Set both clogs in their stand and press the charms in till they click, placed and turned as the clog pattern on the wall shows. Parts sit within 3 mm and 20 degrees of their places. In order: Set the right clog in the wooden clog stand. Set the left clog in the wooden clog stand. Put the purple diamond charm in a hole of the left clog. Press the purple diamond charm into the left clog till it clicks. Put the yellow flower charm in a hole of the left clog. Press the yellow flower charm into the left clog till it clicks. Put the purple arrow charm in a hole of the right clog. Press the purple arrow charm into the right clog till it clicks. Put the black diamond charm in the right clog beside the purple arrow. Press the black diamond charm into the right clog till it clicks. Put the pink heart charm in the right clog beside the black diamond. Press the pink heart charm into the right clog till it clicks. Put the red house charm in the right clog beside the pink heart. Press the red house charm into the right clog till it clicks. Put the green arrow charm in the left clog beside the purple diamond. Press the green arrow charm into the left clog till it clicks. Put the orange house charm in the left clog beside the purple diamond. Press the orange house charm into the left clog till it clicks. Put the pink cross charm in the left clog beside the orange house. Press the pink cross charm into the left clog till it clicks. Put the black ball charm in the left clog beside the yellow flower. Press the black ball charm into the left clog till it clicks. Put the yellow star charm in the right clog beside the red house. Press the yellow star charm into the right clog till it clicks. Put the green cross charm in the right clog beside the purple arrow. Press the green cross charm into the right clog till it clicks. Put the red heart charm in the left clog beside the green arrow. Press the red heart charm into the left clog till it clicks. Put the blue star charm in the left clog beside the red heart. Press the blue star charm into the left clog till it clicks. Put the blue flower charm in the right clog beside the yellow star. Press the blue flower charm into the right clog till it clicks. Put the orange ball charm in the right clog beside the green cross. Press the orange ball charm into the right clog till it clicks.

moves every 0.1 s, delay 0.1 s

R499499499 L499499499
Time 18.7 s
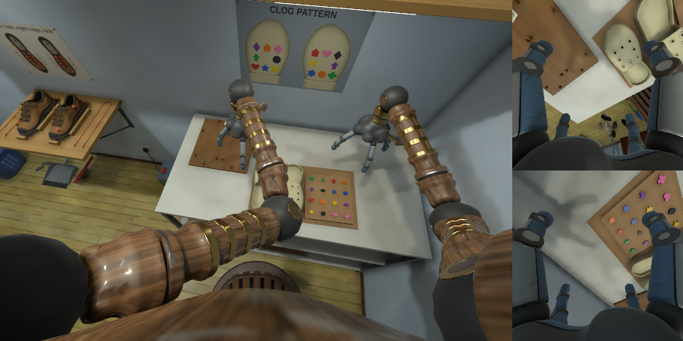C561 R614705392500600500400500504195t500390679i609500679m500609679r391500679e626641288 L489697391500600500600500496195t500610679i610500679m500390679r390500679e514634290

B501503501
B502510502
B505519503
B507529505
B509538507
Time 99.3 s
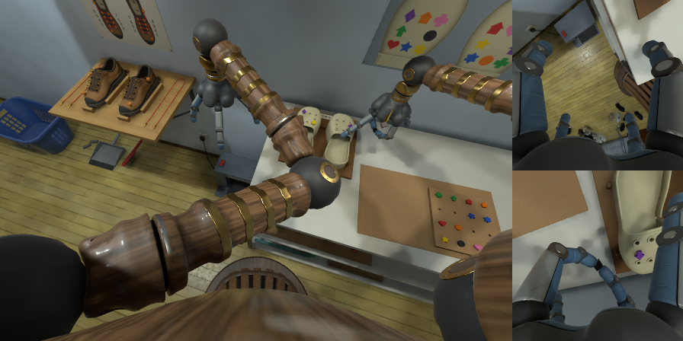C561 R620682398500600500476500597012t500485663i639500664m500516663r363500664e654576302 L474649384500600500600500496195t500610679i610500679m500390679r390500679e529605300

R464499538501483499500
R469501531501484499500
R478504521501487500500
R489505510501492500500
hold
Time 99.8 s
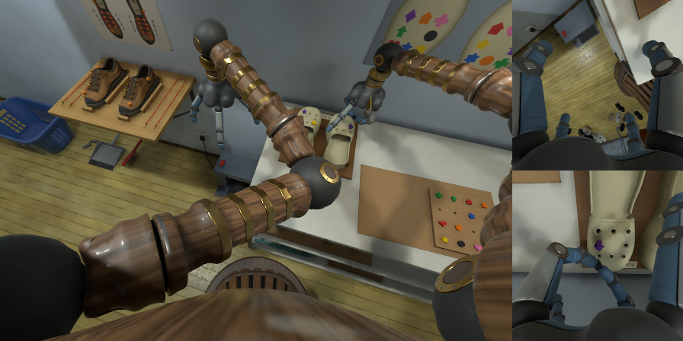C561 R605684415500600499450500587012t500485663i639500664m500516663r363500664e639580320 L474650383500600500600500496195t500610679i610500679m500390679r390500679e530605299

R499499499
hold
hold
R499504500
R499509500
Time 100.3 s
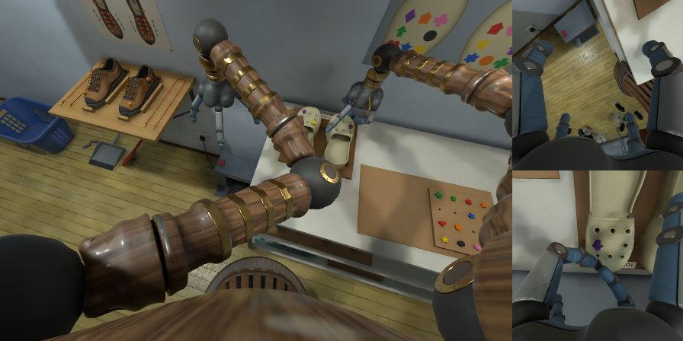C561 R605684416500600500449500586012t500485663i639500664m500516663r363500664e638581321 L474650383500600500600500496195t500610679i610500679m500390679r390500679e530605299

R499511500
R500510499
R500507498
R499504498e495502505
R499503499
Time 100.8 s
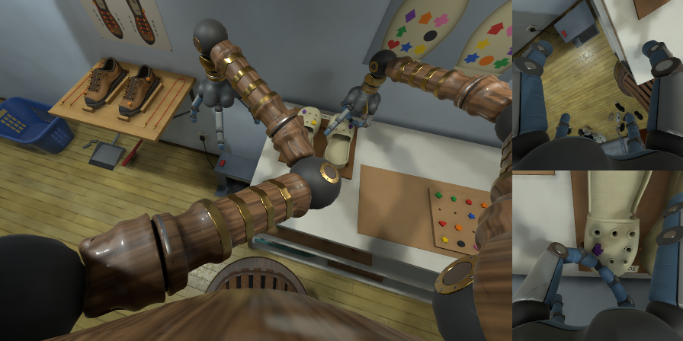C561 R605690416500600500449500586012t500485663i639500664m500516663r363500664e636584321 L474650383500600500600500496195t500610679i610500679m500390679r390500679e530605299

R499502500
R499501499
hold
hold
Rm500499499
Rt500501500m500499500
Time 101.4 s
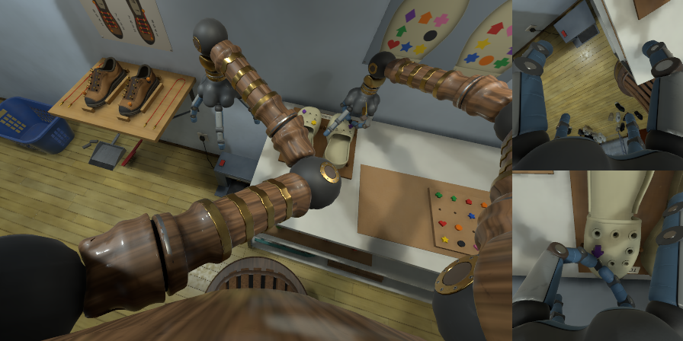C561 R605691416500600500449500586012t500485663i639500664m500516663r363500664e636584322 L474649383500600500600500496195t500610679i610500679m500390679r390500679e530605299

Rt500499500i501500500m500501500
Rt500498500
Rt500497500m500502500
Rm500503500
Rt500498500i502500499m500502500r498500499
Ri504500497r495500496
Ri504500496r494500495
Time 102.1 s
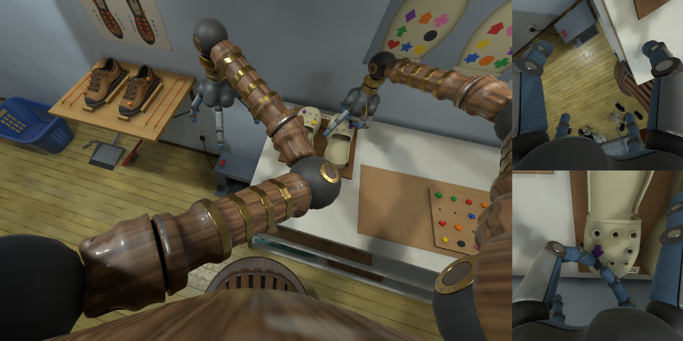C561 R605691416500600500449500586019t500481663i641500662m500519663r361500663e636584322 L474649383500600500600500496195t500610679i610500679m500390679r390500679e530605299

R499494499i504500497r494500495
R500490498
R502490494i503500498
R504494490r499500499
R504498490
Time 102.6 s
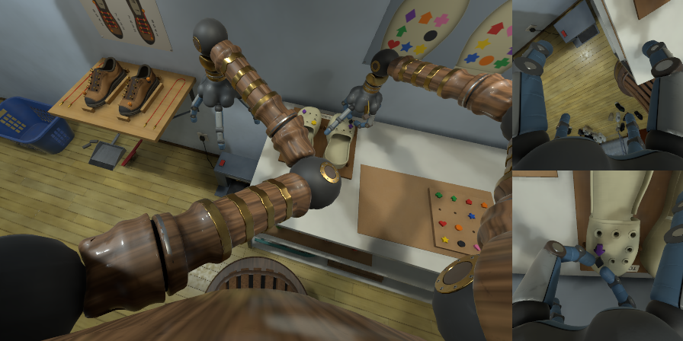C561 R606688414500600500449500586019t500481663i646500658m500519663r355500658e639582320 L474649383500600500600500496195t500610679i610500679m500390679r390500679e530605299

R503502492
R501505496i502500498
R499507499
R497507501
R497509500m500502502
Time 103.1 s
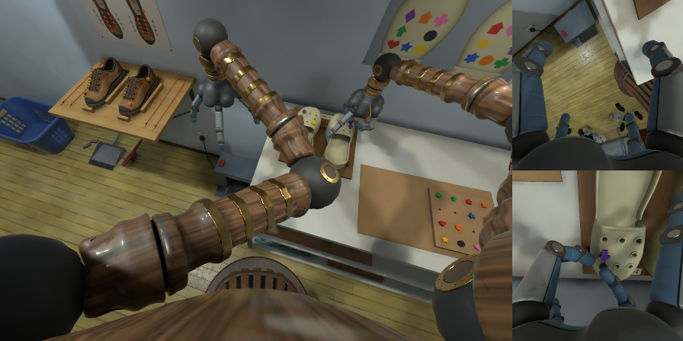C561 R607690413500600501449499586017t500481663i644500659m500517660r354500658e639584319 L474649384500600500600500496195t500610679i610500679m500390679r390500679e530605299

R498509500m500504504
R499508499m500506507
Rm501508508
Rm500510510
R500506497m500512511
Rm500513512
R500505497t500496500m500518513
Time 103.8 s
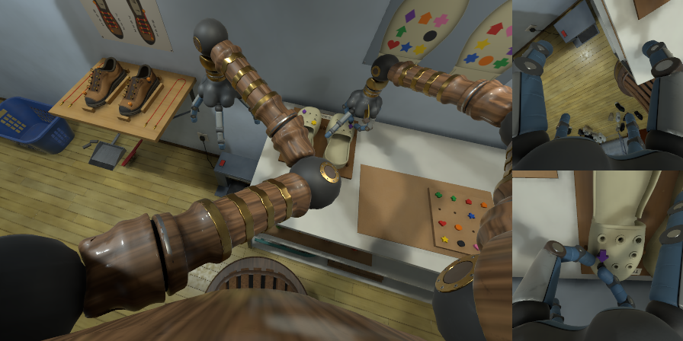C561 R607692414500600501449499586013t500481663i644500659m500514657r354500658e639585320 L474649384500600500600500496195t500610679i610500679m500390679r390500679e530605300

R500497497t500495500m501522514e496498506
R500487496m500524514e500491503
R504479492499503500500m500523512e506487498
R510477483499507500500m500514505e514488488
R519481471500510500500m500494496e523489477
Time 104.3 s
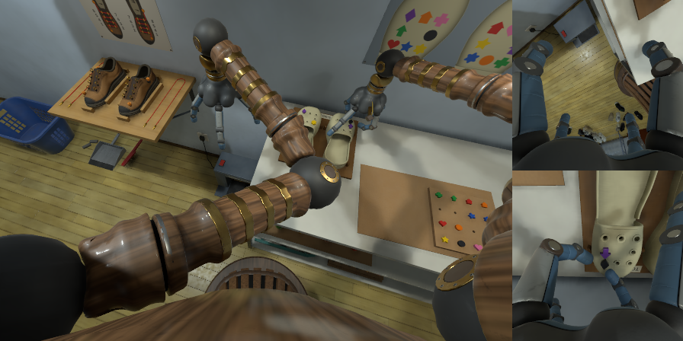C561 R608685411500600500452500588042t500476663i644500659m500537671r354500658e641581318 L474649383500600500600500496195t500610679i610500679m500390679r390500679e530605299

R526489460500513500500m500487493
R531495456499514500500m500487493
R531499456499514500500
R530502456499514500500m500497498e523497462
R530502456499514500500e521497461
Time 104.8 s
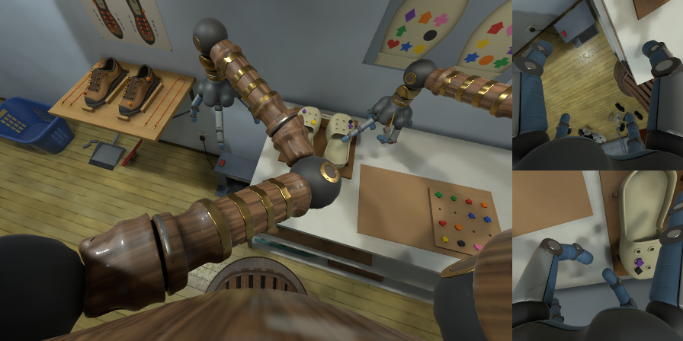C561 R623682390500600501475499597031t500476663i644500659m500526664r354500658e656576299 L474649384500600500600500496195t500610679i610500679m500390679r390500679e529605300

R530501457499513500500m500499499e519499460
R531502456499513500500e517500459
R531503456500514500500e515499459
R531503456500514500500e513500458
R530504456499514501500e511500458
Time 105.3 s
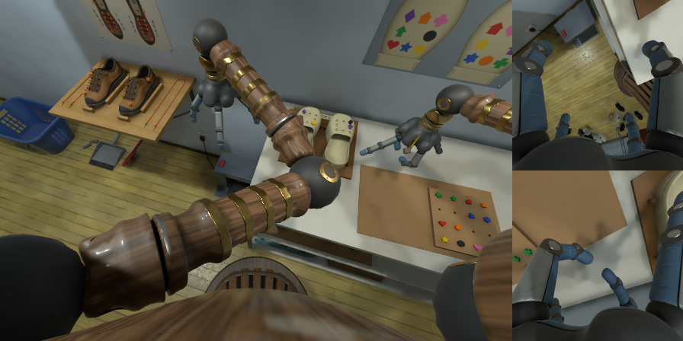C561 R640684366501600501501499600030t500476663i644500659m500525663r354500658e667574275 L474650384500600500600500496195t500610679i610500679m500390679r390500679e529605300

R530505457499514500500
R530506457499514500500
R530508457500513500500
R530508456500513500500e503501460
R530508456500514500500e501501463
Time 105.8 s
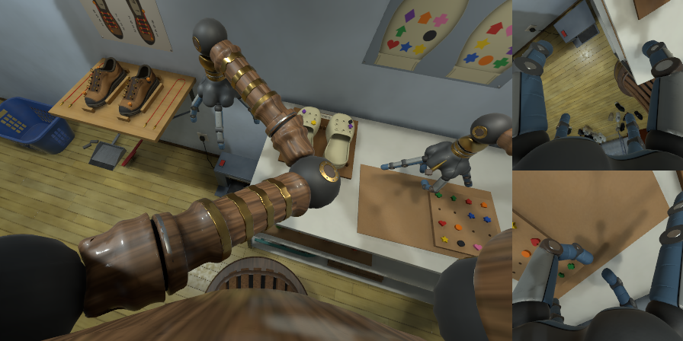C561 R657688343500600501527499596030t500476663i644500659m500525663r354500658e671575250 L474649384500600500600500496195t500610679i610500679m500390679r390500679e529605300

R530508457500514500500e499503463
R529509457499514500500e498504464
R530508458500514500500e497503466
R530509457500514500500
R530508456500514499500
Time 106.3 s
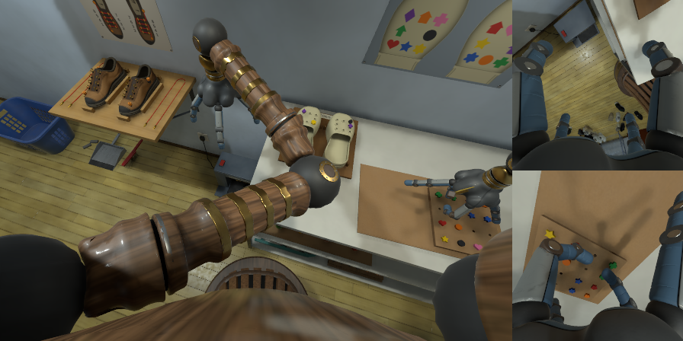C561 R674693320500600501552500586030t500476663i644500659m500525663r354500658e671575229 L474649384500600500600500496195t500610679i610500679m500390679r390500679e529605300

R529509457500513499500e494502471
R530509457500513500500e497490482
R530509458499514500500e500475491
R528509460500514500500e501471497
R526510463500513500500e501477500
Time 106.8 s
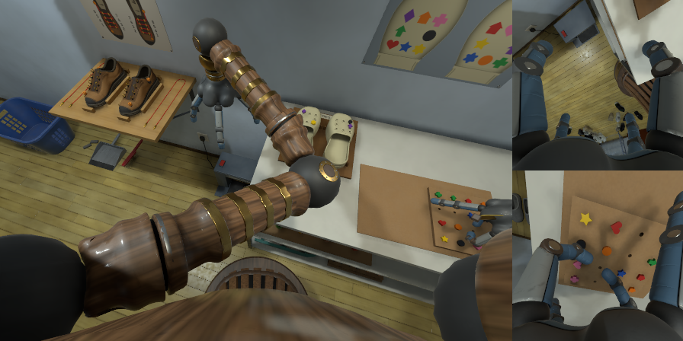C561 R691699298500600500572500569030t500476663i644500659m500525663r354500657e668570214 L473649384500600500600500496195t500610679i610500679m500390679r390500679e529605301

R519510472500511499500e501491502
R510510483500509499500e500502500
R504505492e500504501
R500501497500501500500e501503504
Re501501504
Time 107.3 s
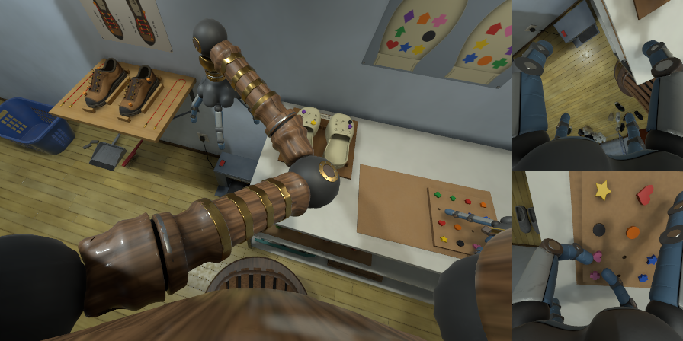C561 R698705287500600500582500557030t500476663i644500659m500525663r354500657e668566213 L473650384500600500600500496195t500610679i610500679m500390679r390500679e529606301

hold
R499499500
R498504499
R497509499
R498511499500501500500
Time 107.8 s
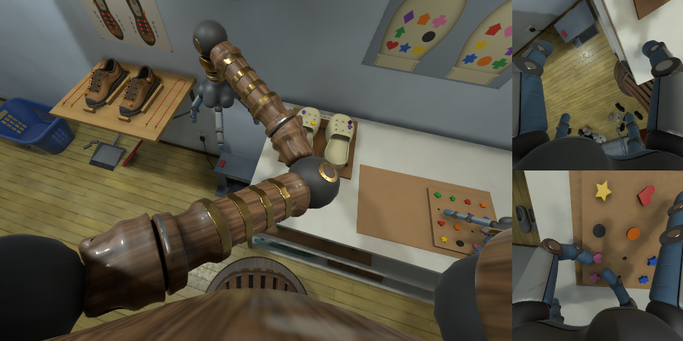C561 R698706287500600500582500557030t500476663i644500659m500525663r354500657e668566214 L473650384500600500600500496195t500610679i610500679m500390679r390500679e529605301

R499510499
R499507499
R498504499
hold
R499500499
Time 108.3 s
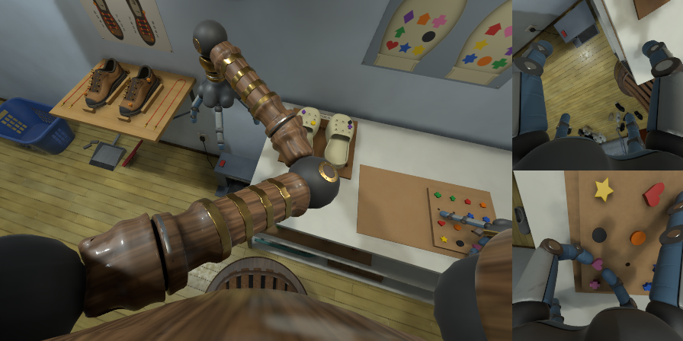C561 R698711287500600500583500556030t500476663i644500659m500525663r354500657e668570214 L473650384500600500600500496195t500610679i610500679m500390679r390500679e529605301

hold
R499499499
Rt500503500i502500498m500497500
Rt500505500m500495500
R500499499
Rt500505500m500495500
Rt500505500m500495500
Rt500505500m500495500
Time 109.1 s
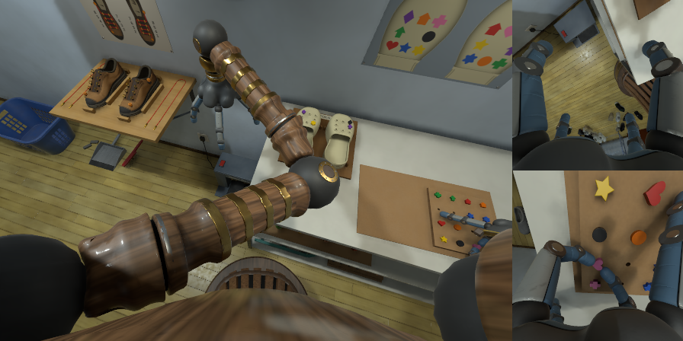C561 R698711287500600500583500556019t500481663i643500660m500520663r354500657e668570214 L473650384500600500600500496195t500610679i610500679m500390679r390500679e529605301

Rt500500499i502500498m500498498r502500501
Rt500500498i500499500r505500504
R499499499i499500501r506500505
R499495499i499500501r504500503
R499490499m500499499r504500503
